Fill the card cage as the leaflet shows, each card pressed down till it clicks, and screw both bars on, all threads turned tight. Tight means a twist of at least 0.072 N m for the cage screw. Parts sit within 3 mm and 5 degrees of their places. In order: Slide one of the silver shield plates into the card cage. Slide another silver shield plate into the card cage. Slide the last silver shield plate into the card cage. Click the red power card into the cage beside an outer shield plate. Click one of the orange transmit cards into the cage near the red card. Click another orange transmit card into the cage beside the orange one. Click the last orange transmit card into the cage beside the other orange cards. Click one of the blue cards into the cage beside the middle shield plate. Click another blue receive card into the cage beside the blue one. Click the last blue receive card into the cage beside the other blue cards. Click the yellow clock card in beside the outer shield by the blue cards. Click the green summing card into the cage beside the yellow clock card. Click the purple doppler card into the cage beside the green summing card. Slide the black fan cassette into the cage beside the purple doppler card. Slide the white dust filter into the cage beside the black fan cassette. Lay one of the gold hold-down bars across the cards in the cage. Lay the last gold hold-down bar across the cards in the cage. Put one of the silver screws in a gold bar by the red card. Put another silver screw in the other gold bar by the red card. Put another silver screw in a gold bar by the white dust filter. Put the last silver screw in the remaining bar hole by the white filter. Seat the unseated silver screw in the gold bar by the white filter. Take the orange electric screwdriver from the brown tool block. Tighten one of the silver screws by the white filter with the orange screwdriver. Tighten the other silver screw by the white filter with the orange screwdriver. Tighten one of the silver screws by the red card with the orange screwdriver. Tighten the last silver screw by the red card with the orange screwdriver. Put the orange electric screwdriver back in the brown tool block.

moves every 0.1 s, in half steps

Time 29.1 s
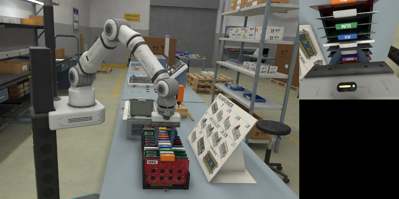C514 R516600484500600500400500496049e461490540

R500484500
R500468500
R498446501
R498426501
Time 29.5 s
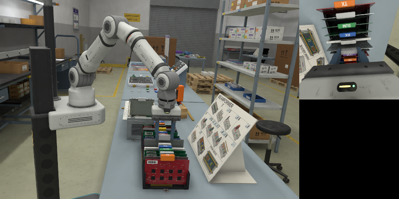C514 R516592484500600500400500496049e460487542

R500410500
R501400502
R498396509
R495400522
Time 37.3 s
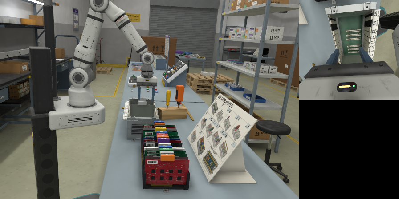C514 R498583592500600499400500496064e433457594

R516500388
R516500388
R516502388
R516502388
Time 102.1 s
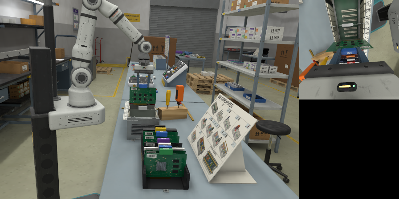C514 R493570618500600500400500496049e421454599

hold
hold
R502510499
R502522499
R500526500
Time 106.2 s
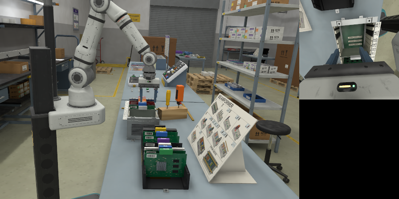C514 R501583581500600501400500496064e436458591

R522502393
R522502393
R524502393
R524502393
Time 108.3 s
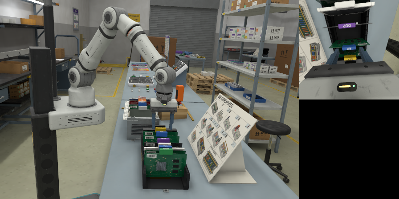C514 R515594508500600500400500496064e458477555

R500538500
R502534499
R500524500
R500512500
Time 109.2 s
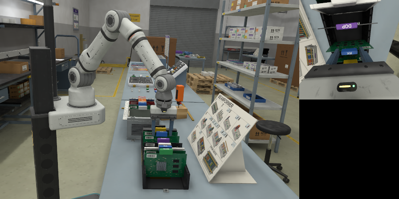C514 R516601508500600500400500495064e461481552

hold
R500500500500500500460
R500500500500500500490
R500498500500500500490
R500486500500500500490
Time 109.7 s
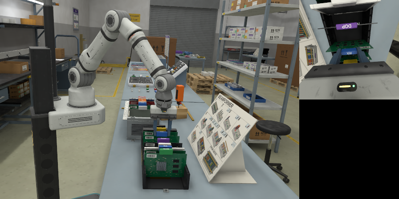C514 R516600508500600500400500495049e461481552

R500468500
R500446500
R500426500
R500410500
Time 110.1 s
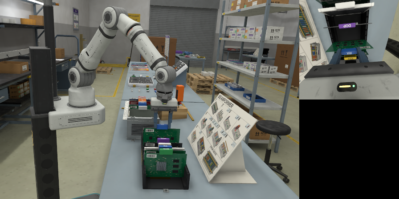C514 R516589508500600500400500495049e457476555

R501400502
R498398509
R495400522
R487424555
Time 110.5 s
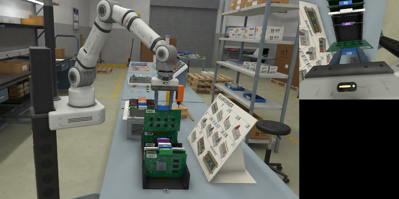C514 R515568510500600500400500496049e449469562

R483450585
R479476601
R476492605
R476500607
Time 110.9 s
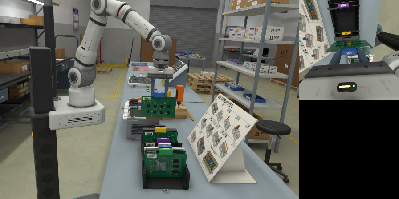C514 R511561531500600499400500496049e439461575

R476500607
R476500607
R476500607
R476500607
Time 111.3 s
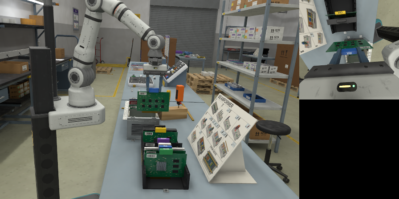C514 R506561554500600499400500496049e430456586

R476500607
R478500607
R478500607
R478500607
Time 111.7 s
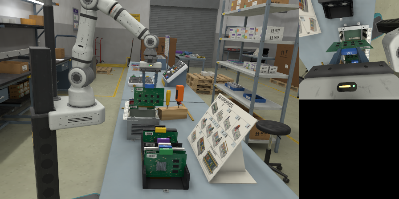C514 R501561578500600499400500496049e422454593

R476500607
R476500607
R478504605
R481524594
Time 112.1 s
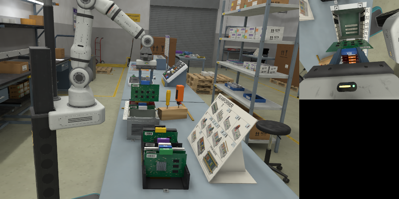C514 R496561601500600499400500496049e416454596

R485540576
R493542543
R498534517
R499520502
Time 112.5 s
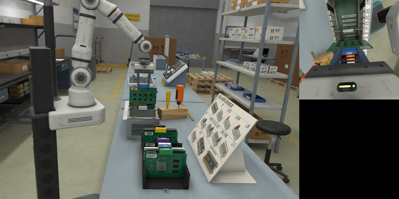C514 R493569612500600500400500495049e420454598

R500506500
hold
hold
R501512498
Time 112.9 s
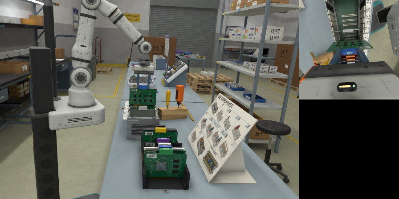C514 R493570612500600500400500496049e421454598

R499522498
R499526498
R499524498
R499520498
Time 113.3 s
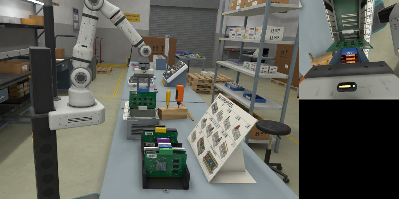C514 R493576612500600500400500495049e425455599

R500520500
R500528500
R500540500
R500552500
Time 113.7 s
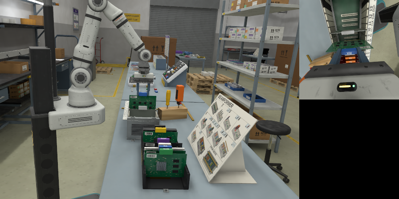C514 R493582612500600500400500495049e430456600

R500558500
R500556500
R500550500
R500538500
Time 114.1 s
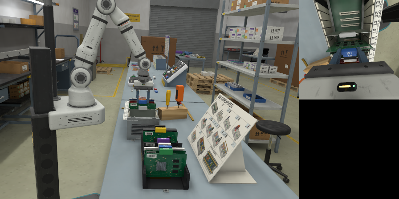C514 R493594612500600500400500495049e440459602

R500528500
R500520500
R500518500
R500520500
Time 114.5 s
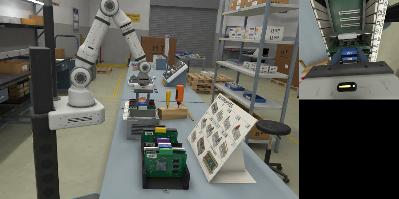C514 R493598612500600500400500495049e444461602

R500522500
hold
hold
R500510500
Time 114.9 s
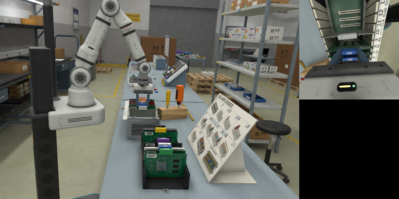C514 R493599612500600500400500495049e445461603

R500502500500500500515
hold
hold
R500500500
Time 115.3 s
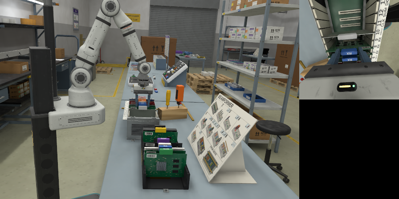C514 R494599612500600500400500495062e445461603

hold
hold
R500496500
R500484500
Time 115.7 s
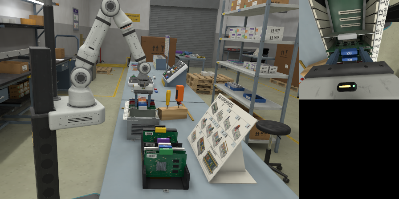C514 R493599612500600500400500495064e444461603

R501468496
R501444481
R506428461
R511442431
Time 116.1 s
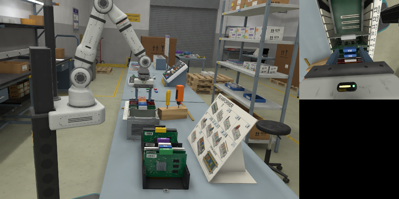C514 R494587607501600500400501495064e434457599

R517468407
R520488394
R521498389
R518502388
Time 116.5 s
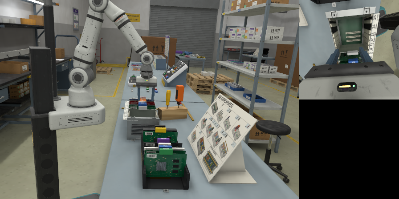C514 R498583585500600501400500496064e433457592

R518502388
R518502388
R518502388
R518502388
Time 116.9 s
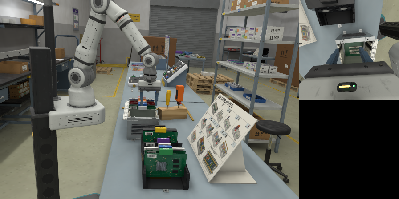C514 R502583561500600501400500495064e439459584

R518502388
R520502387
R520502387
R520502387
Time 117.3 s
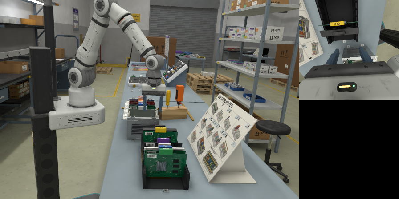C514 R506583537500600501400500495064e445464573

R518502388
R519502390
R519502390
R520502387
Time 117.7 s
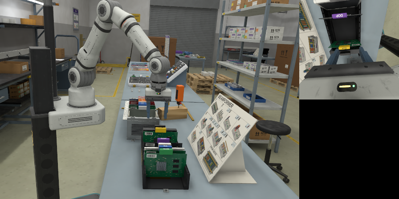C514 R510583512500600501400500496064e451470560

R518504388
R519508390
R519514392
R519524398
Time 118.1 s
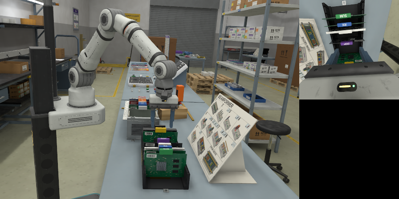C514 R514585488500600501400500495064e456482546

R516530409
R510526435
R507520463
R504510484
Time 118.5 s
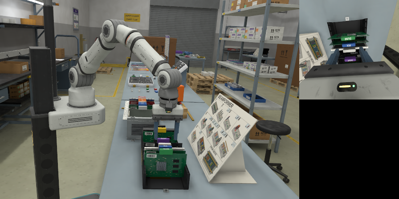C514 R516590473500600501400500496064e460492536

R502504493
hold
hold
hold
R500508500
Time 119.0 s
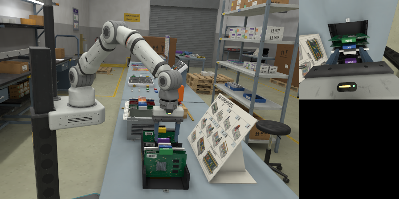C514 R517591472500600500400500496064e460493536

R499520498
R499532498
R499538498
R500534500
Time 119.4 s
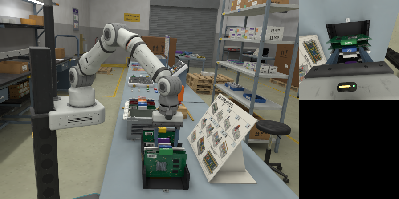C514 R517597472500600500400500496064e461496534

R498524501
R500512500
hold
hold
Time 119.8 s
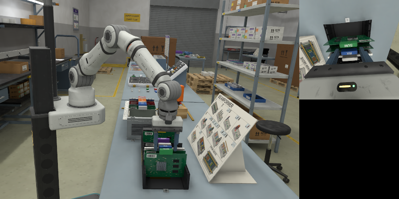C514 R517600472500600500400500496064e462497533

R501500502500500500460
R500500500500500500460
R500498500500500500460
R500498500500500500460
R500500500500500500460
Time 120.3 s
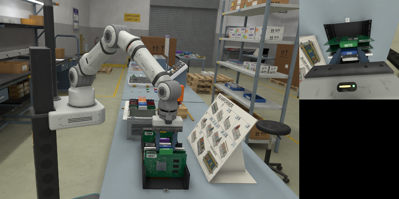C514 R517600472500600500400500496050e462497533

R500500500500500500490
R500498500500500500490
R500484500500500500490
R500466500
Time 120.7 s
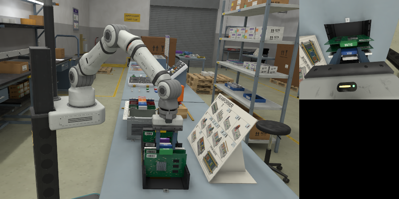C514 R517598472500600500400500496049e462497534

R500442500
R500424500
R500406500
R499398502
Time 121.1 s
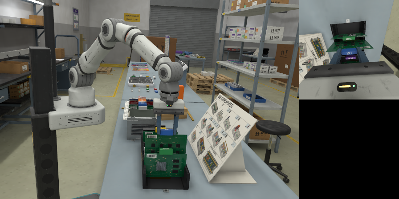C514 R517581472500600500400500496049e459491537

R497394513
R495400530
R489426563
R485458593
